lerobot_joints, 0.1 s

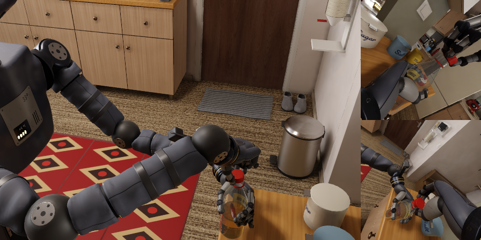R joints 84 16 -66 61 91 -64 -33, 682 -1 1113, 16 9 -98, 33 93 14, 25, tips 16 26 124, 24 65 125, 6 66 125, -10 43 56, -22 42 50. L joints 41 -1 -7 53 87 -57 4, 681 -28 1003, -17 -98 -7, -98 17 0, 29, tips 16 -23 122, 21 -70 124, 5 -63 126, -13 -69 121, -28 -99 105. Torso joints 735. Camera 703 -639 1714, -20 79 -58, 97 25 0
{"right_j1.pos": 84.3, "right_j2.pos": 16.5, "right_j3.pos": -66.2, "right_j4.pos": 60.5, "right_j5.pos": 91.3, "right_j6.pos": -64.2, "right_j7.pos": -33.5, "right_grip.pos": 26, "right_thumb_x.pos": 15.9, "right_thumb_y.pos": 26.1, "right_thumb_z.pos": 124.4, "right_index_x.pos": 23.9, "right_index_y.pos": 64.8, "right_index_z.pos": 124.8, "right_middle_x.pos": 6.2, "right_middle_y.pos": 66.4, "right_middle_z.pos": 125.0, "right_ring_x.pos": -10.1, "right_ring_y.pos": 43.2, "right_ring_z.pos": 55.8, "right_little_x.pos": -22.0, "right_little_y.pos": 42.1, "right_little_z.pos": 50.5, "left_j1.pos": 41.5, "left_j2.pos": -1.3, "left_j3.pos": -7.0, "left_j4.pos": 52.5, "left_j5.pos": 87.2, "left_j6.pos": -57.0, "left_j7.pos": 4.2, "left_grip.pos": 30, "left_thumb_x.pos": 16.5, "left_thumb_y.pos": -22.8, "left_thumb_z.pos": 122.1, "left_index_x.pos": 21.1, "left_index_y.pos": -70.2, "left_index_z.pos": 123.9, "left_middle_x.pos": 4.6, "left_middle_y.pos": -62.8, "left_middle_z.pos": 125.6, "left_ring_x.pos": -12.5, "left_ring_y.pos": -69.4, "left_ring_z.pos": 121.3, "left_little_x.pos": -28.2, "left_little_y.pos": -99.0, "left_little_z.pos": 105.2, "t1.pos": 734.7}

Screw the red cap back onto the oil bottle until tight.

{"right_j1.pos": 84.3, "right_j2.pos": 15.9, "right_j3.pos": -66.2, "right_j4.pos": 59.4, "right_j5.pos": 91.5, "right_j6.pos": -64.6, "right_j7.pos": -33.9, "right_grip.pos": 10, "right_thumb_x.pos": 17.0, "right_thumb_y.pos": 37.4, "right_thumb_z.pos": 122.0, "right_index_x.pos": 23.1, "right_index_y.pos": 59.5, "right_index_z.pos": 123.4, "right_middle_x.pos": 6.2, "right_middle_y.pos": 61.0, "right_middle_z.pos": 123.2, "right_ring_x.pos": -10.2, "right_ring_y.pos": 43.5, "right_ring_z.pos": 55.7, "right_little_x.pos": -21.7, "right_little_y.pos": 42.1, "right_little_z.pos": 50.4, "left_j1.pos": 41.6, "left_j2.pos": -1.3, "left_j3.pos": -6.9, "left_j4.pos": 52.4, "left_j5.pos": 87.3, "left_j6.pos": -57.1, "left_j7.pos": 4.1, "left_grip.pos": 14, "left_thumb_x.pos": 18.5, "left_thumb_y.pos": -52.0, "left_thumb_z.pos": 114.0, "left_index_x.pos": 20.5, "left_index_y.pos": -51.8, "left_index_z.pos": 119.9, "left_middle_x.pos": 4.9, "left_middle_y.pos": -50.5, "left_middle_z.pos": 121.1, "left_ring_x.pos": -12.3, "left_ring_y.pos": -66.1, "left_ring_z.pos": 120.7, "left_little_x.pos": -28.1, "left_little_y.pos": -98.9, "left_little_z.pos": 105.2, "t1.pos": 734.7}
